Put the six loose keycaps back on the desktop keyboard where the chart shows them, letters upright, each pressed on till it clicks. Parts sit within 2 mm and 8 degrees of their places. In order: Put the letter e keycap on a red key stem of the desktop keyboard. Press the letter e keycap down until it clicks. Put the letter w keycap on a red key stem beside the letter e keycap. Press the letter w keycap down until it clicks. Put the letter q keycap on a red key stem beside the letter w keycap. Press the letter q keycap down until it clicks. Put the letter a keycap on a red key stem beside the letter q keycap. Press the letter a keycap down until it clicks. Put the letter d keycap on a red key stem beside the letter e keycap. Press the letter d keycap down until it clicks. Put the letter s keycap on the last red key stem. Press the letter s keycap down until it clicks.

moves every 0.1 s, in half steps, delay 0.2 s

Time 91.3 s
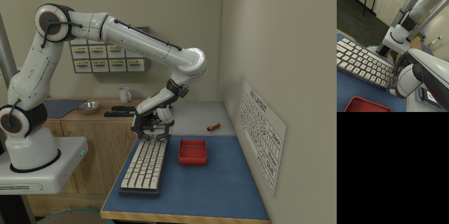C522 R483596419500600500402500518008t524545655i525588657m509562605r486557594l470556584e420498424

R496502501
R498502501
R498500499
hold
hold
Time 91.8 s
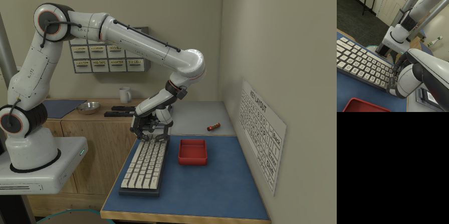C522 R482597420500600501402500518008t524545655i525588657m509562605r486557594l470556584e420497424

Rt500503500i500497500
Rt500505500i500495500
Ri500495500
Rt500504500i500495500
Ri501495500
Rt500503500i501495500
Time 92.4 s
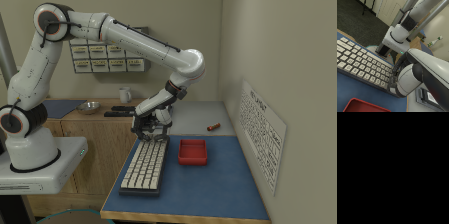C522 R482597419500600501402500518001t524550655i525583657m509562605r486557594l470556584e420497424

Rt500504500i501495500
Rt500504500i500495500
Rt501501499i500499499
Rt501502498i500498498m500500497r500501497l500500498
Rm500499495r500500496l501500496
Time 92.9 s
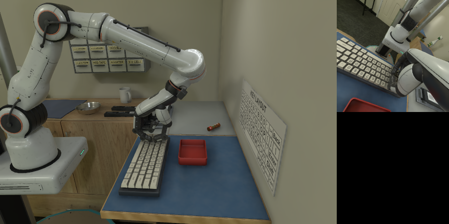C522 R483597419500600501402500518000t524554656i526576657m509562605r486557594l470556584e420497424

Rt500504499i500497499m500500495r500500496
Rt500503499m500500495r500500496l501501496
Rl500500498
Rt500499500i500502500m500499500r500500499
Rt500494500i499508500m499500503r500500503l500500502
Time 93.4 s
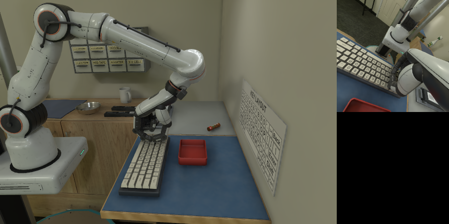C522 R482597419500600501402500518000t525556654i527574656m510562598r486557588l470556579e420497424

Rt499490502i498512501m499499505l500500502
Rt500492501i499511501m500500503r500500503l500500502
Rt500495500m500500503r500500503l500500502
Rm500501503l500500503
Rr499500502
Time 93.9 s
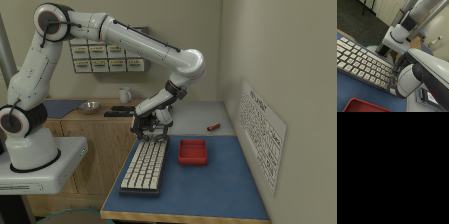C522 R482597419500600501402500518006t524547655i525587657m509561603r486557591l470556581e420497424

hold
Ri499499500l501500501
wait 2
R498494499496500486500
R497492497493500473500
R498492499496500478500
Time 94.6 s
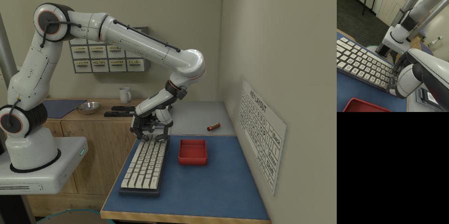C522 R483597419501600500402501518008t524545654i525588657m509561605r485557594l470556584e420497424

R504496499
R508500498
R506500498
R504498499
R504498499
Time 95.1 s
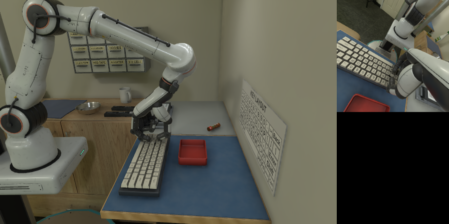C522 R484596419513599498402513518008t524545654i525588657m509561605r485557594l470556584e412493425

R504498499
R504498499
R504498499
R504500499
R504500499
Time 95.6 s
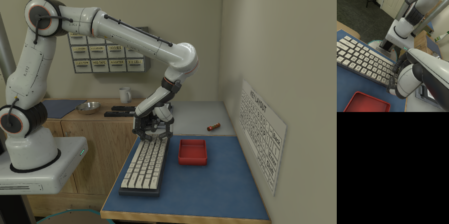C522 R486596419513599498402513518008t524545654i525588657m509561605r485557594l470556584e414494425

R504498499
R504498499
hold
R499498498
R499496498
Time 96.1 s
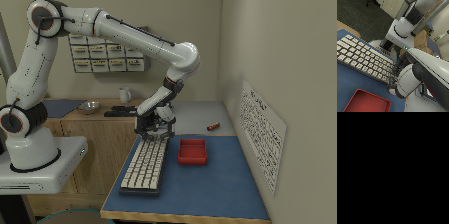C522 R487596419513599498402513518008t524545654i525588657m509561605r485557594l470556584e415495425

R498492499
R494490500501500502500
R482496503502500514500
R474504503503500526500
R482506503504500522500
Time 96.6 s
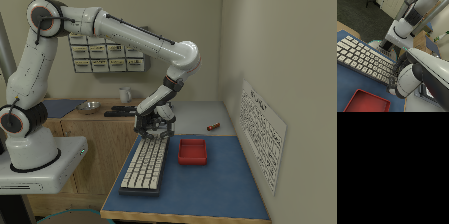C522 R487594419511599498402511518008t524545654i525588657m509561605r485557594l470556584e415495424

hold
hold
hold
R502500499495500495500
R508500500491500490500
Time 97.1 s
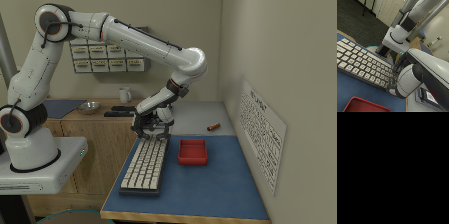C522 R483595419499600500402499518008t524545654i525588657m509561605r485557594l470556584e420498424

R516498500491500488500
R520498499493500488500
R514502498
R502506499
R498512499
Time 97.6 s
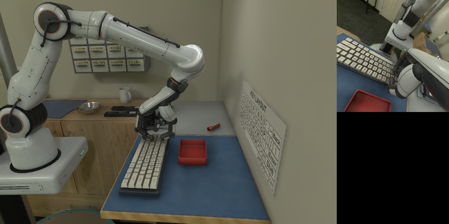C522 R488596419508599493402509518008t524545654i525588657m509561605r485557594l470556584e419497425

R498514499
R499516498i500501501
R499518498
Ri499502503
R501514498499500498500
